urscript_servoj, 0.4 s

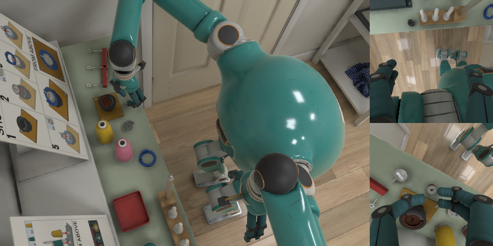R joints 114 83 -72 129 101 -87 -56, 415 -209 34, -1 0 -100, -61 79 1, 20, tips 0 -19 130, 12 18 131, -12 18 130. L joints 151 102 -56 140 -29 108 -5, 220 247 233, 0 0 -100, 0 -100 0, 126, tips 0 75 145, 12 -74 147, -12 -74 147. Torso joints 320. Base. Camera 462 362 989, -20 -41 -89, -96 26 9
servoj([1.9957, 1.4568, -1.2534, 2.2526, 1.7629, -1.5215, -0.9688]) # right
rq_move(215) # right
set_thumb([0.000, -0.019, 0.130]) # right
set_index([0.012, 0.018, 0.131]) # right
set_middle([-0.012, 0.018, 0.130]) # right
servoj([2.6374, 1.7816, -0.9694, 2.4515, -0.4990, 1.8850, -0.0823]) # left
rq_move(0) # left
set_thumb([0.000, 0.075, 0.145]) # left
set_index([0.012, -0.074, 0.147]) # left
set_middle([-0.012, -0.074, 0.147]) # left
set_torso([0.320])
set_base([0.000, 0.000, 0.0000])

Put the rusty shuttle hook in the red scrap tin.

servoj([2.0392, 1.3875, -1.2084, 2.0689, 1.8065, -1.6152, -1.4025]) # right
rq_move(233) # right
set_thumb([0.000, -0.015, 0.128]) # right
set_index([0.012, 0.013, 0.130]) # right
set_middle([-0.012, 0.014, 0.130]) # right
set_base([0.000, 0.000, -0.0003])
